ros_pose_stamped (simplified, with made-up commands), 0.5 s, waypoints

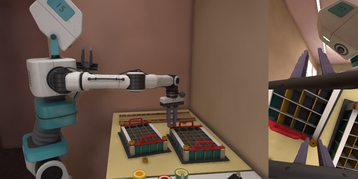R 611 -300 897, 0 0 -100, -98 19 0, 25. L 233 -27 1330, -14 -65 74, -92 36 14, 30. Base. Camera -130 -1144 1347, 50 84 -21, 86 -51 -3
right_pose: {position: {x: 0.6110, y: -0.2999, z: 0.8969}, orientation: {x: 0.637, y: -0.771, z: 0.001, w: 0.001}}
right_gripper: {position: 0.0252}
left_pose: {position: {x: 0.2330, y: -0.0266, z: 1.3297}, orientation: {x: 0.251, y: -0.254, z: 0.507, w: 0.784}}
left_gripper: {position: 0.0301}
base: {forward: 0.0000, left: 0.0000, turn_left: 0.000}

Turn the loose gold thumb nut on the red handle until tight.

right_pose: {position: {x: 0.6110, y: -0.2999, z: 0.8969}, orientation: {x: 0.372, y: -0.928, z: 0.001, w: 0.001}}
right_gripper: {position: 0.0352}
base: {forward: 0.0002, left: 0.0002, turn_left: 0.000}
